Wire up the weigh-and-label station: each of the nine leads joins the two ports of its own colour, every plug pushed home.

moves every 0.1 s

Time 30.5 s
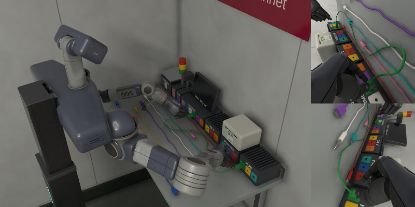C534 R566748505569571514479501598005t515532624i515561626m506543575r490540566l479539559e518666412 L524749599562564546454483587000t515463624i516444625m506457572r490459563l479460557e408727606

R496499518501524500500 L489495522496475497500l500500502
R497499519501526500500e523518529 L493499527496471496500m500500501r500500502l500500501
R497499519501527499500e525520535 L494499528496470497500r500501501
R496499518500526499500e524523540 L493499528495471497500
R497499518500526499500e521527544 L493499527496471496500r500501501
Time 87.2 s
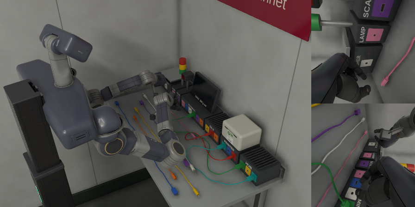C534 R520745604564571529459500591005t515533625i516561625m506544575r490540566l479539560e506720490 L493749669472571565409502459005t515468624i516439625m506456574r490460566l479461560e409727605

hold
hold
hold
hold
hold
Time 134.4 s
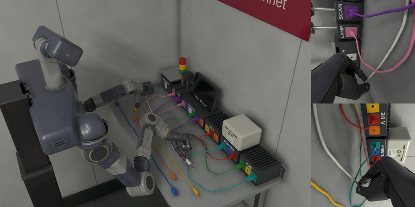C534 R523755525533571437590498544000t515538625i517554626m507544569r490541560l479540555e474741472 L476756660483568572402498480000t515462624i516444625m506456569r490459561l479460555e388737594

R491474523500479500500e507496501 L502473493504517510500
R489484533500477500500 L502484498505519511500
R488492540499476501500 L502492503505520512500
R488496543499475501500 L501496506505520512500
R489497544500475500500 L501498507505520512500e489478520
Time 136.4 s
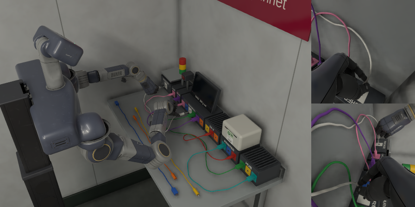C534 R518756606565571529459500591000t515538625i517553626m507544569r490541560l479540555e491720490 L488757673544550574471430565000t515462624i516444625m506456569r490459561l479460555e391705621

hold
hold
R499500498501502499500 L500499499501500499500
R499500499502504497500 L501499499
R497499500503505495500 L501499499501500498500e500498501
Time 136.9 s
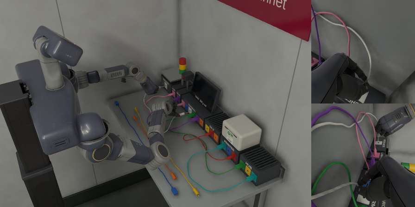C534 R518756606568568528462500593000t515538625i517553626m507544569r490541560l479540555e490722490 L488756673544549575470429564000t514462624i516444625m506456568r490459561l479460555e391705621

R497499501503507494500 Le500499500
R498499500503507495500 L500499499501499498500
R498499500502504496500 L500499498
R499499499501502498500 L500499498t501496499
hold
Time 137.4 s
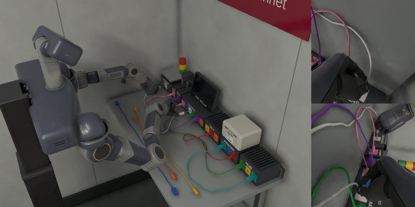C534 R518756606574562524470499595000t515538625i517553626m507544569r490541560l479540555e486725492 L488756673545548576468430563000t515462624i516444625m506456568r490459561l479460555e390706621

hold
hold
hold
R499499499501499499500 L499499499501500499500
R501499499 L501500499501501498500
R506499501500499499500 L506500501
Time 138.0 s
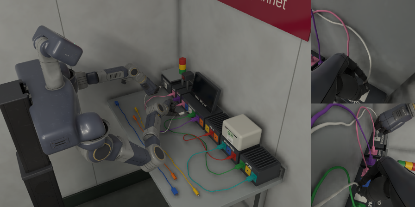C534 R518756606575561525469498595000t515538625i517553626m507544569r490541560l479540555e486725491 L489757673546546576467430563000t515462624i516444625m506456568r490459561l479460555e389706620

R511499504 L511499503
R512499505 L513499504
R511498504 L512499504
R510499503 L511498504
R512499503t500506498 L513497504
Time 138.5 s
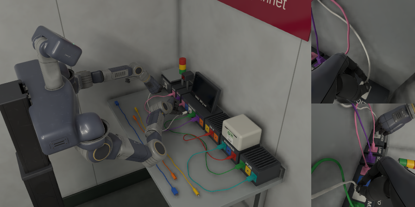C534 R523755609575561526468498595000t517540625i517549625m507544569r490541560l479540555e487722494 L495756676546546576467430563000t516462624i516444625m506456568r490459561l479460555e397705621

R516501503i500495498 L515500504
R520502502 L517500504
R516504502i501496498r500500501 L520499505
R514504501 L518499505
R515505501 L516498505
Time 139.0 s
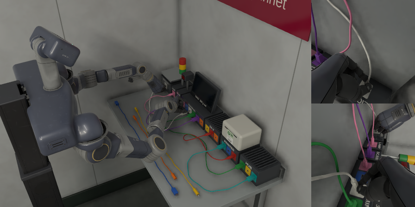C534 R529754611575561526468498595000t515540625i517551625m507544569r490541561l479540555e489718497 L499757677545547576467430563000t519465624i517445624m506456568r490459561l479460555e404704620

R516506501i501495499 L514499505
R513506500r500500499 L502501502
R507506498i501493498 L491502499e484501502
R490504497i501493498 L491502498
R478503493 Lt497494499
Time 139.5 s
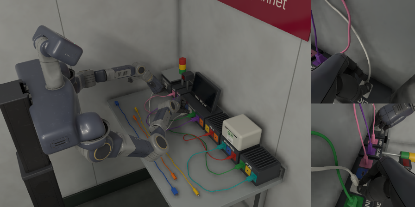C534 R532755611575561526469498595000t515541624i516553626m507544569r490541561l479540555e489717497 L498757677546546576467430563000t518464624i516443625m506456568r490459561l479460555e401704621

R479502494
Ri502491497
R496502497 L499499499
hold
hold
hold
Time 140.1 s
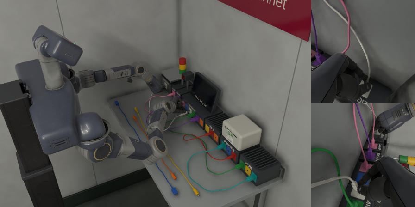C534 R527755610575561526469498595000t513541624i517552626m507544569r490541561l479540555e488719496 L497757677546546576467430563000t517463624i516444625m506456568r490459561l479460555e400704621

R496501497t502504499i500494498
R494501496t502499500i499500500m500500502r500500502l500499501
R494500495499499502500t502493500i499507500m500500505r500499505l500498503e504499497
R494499495499497503500t502492500i499509500m500500505l500499504e507496497
R495499494498496504500t502492500
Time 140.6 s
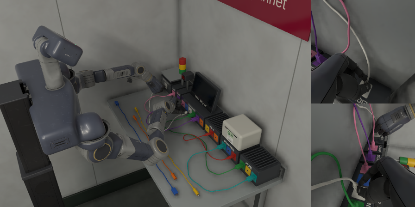C534 R525755609573563527467499594000t515536624i516556626m507544573r491540565l479539558e489719494 L497757677546546576467430563000t516463624i516444625m506456568r490459561l479460555e400704621

R494498494497495505500t501494500
R494498494497495506500t500498500
R496499495497495505500
R497502496498496503500t500501500
R498505497
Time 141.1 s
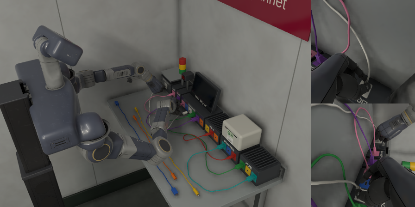C534 R522756607565570529459500591006t515532624i516561626m507544574r490540565l478539559e492717492 L497757677546546576467430563000t516463624i516444625m506456568r490459561l479460555e400704621

R499507498500500501500
R499506499
R499504499
hold
hold
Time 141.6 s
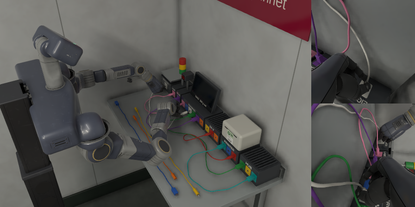C534 R522759607564571529459500591005t515532624i516561626m507544574r490540565l478539559e492718492 L497757677546546576467430563000t516463624i516444625m506456568r490459561l479460555e400704621

hold
R501497498
R502496497
R501495497
R500495498
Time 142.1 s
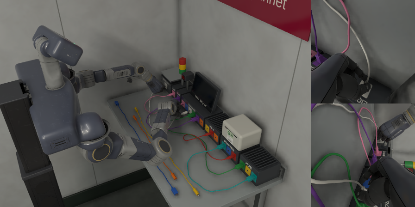C534 R523757607564571529459500591005t515532624i516561626m507544574r490540565l478539559e492718492 L497757677546546576467430563000t516463624i516444625m506456568r490459561l479460555e400704621

hold
hold
hold
R499499500t500505500i501494500
R498499501
Ri501493500
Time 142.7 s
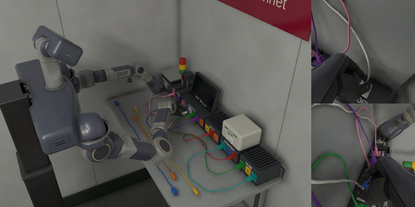C534 R523757607564571529459500591000t515535624i516557626m507544574r490540565l478539559e492717492 L497757677546546576467430563000t516463624i516444625m506456568r490459561l479460555e400704621

Rt500504500i501493499
Rt500501499i500496499
Rt500504498i500495498m500500499r500500499l500500499
Rt500506498i501494498m500500497r500500498l501500497
Rr500500497
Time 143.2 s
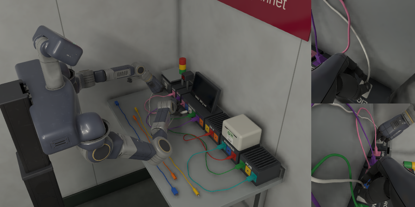C534 R523757607564571529459500591000t515538623i517551625m507544573r490540565l479539558e492717492 L497757677546546576467430563000t516463624i516444625m506456568r490459561l479460555e400704621

Rm500500497
Rm500500497r500501498l500501498
hold
Rr499501498
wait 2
Rt500500501i500502500m500500502r500500502l500500502
R500499498t500498501i499504501m500500504r500499503
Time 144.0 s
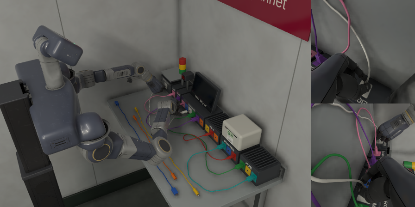C534 R523757607564571529459500591000t515539624i517551625m507544570r490541562l478540556e492717492 L497757677546546576467430563000t516463624i516444625m506456568r490459561l479460555e400704621

Rt500492501i499510501m500500504r500499504
R500499498t500494500i499509500m500500503r500500502l500500502
R500498497i499507500m500500502r500500502
hold
Rl500499501
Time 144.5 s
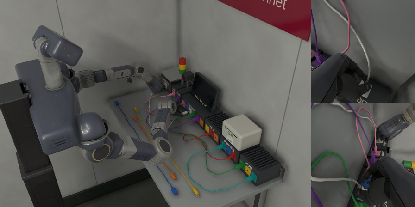C534 R523756607564571529459500591005t516533624i516561626m507544574r490540566l478539559e493717492 L497757677546546576467430563000t516463624i516444625m506456568r490459561l479460555e400704621

R499499498
hold
Rl501500501
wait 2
R500500499t499505500i500495500
hold
R499500499i501494500
Rt500505500i501494500
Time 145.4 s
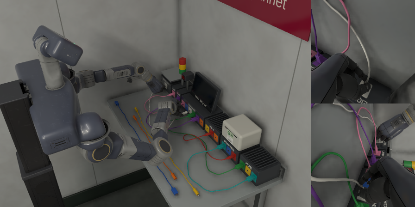C534 R523757607564571529459500591000t515537625i516557626m507544574r490540566l479539560e493717492 L497757677546546576467430563000t516463624i516444625m506456568r490459561l479460555e400704621

Rt500501500i501494500
Rt501504499i501496498l500500499
Rt501504498i501496497m500500497r500501498l500500498
Rt501509498i501494498r500500497l500500497
Rt501507498i501493498m500500497
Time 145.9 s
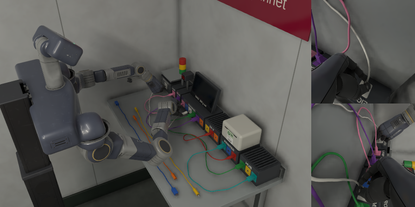C534 R523757607564571529459500591000t515538624i517556626m507544571r490540564l479540557e492717492 L497757677546546576467430563000t516463624i516444625m506456568r490459561l479460555e400704621

Rm500500497r500500497l500500498
hold
hold
hold
R499498500500502501500
R499497501499504503500m500500499r500501499l501501499
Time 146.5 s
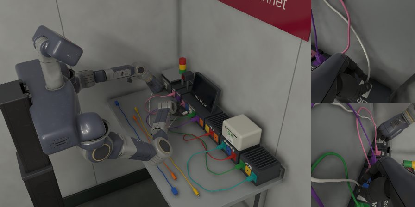C534 R523757607564571528460500592000t515538625i517555626m507544569r490540561l478540556e492717492 L497757677546546576467430563000t516463624i516444625m506456568r490459561l479460555e400704621

R499496502498504504500
R500496502498504503500
R502497502
R505498501
R508499501
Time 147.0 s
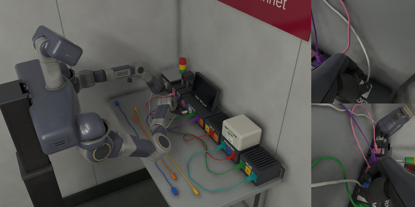C534 R523756608562575523465501594000t516537625i517554626m507544568r490541561l479541555e492715496 L497756677546546576467430563000t516463624i516444625m506456568r490459561l479460555e400704621

R509499502
hold
Lt499496499
R504498499
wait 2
R503500499
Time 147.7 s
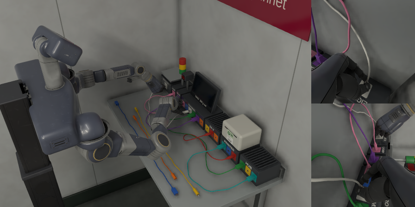C534 R525756609562575523465501593000t516537625i517554626m507544568r490541561l479541555e492714497 L497756677546546576467430563000t516462624i516444625m506456568r490459561l479460555e400704621

R504501499
R505501499
R507500500
hold
hold
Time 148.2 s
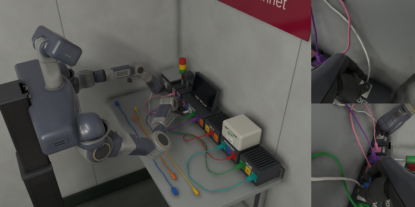C534 R525757609562575523464501593000t517536625i517554626m507544568r490541561l479541555e491714498 L497756677546546576467430563000t516462624i516444625m506456568r490459561l479460555e400704621

hold
R510499499
R515498499
R517497499
R520498500
